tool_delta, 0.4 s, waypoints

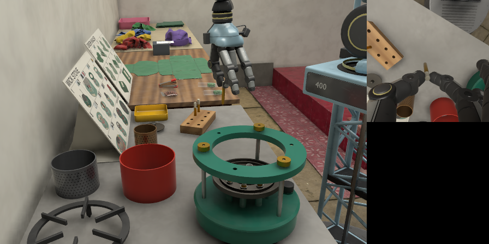R 117 319 1073, 3 100 -4, 49 -5 -87, 4, tips 0 -16 175, 30 96 176, 0 11 178, -30 100 174. Base. Camera 540, -1 39 92, 100 3 0

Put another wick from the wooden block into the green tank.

R457617472499503460496t500507497i500500500m500487495r500499501 B500500500
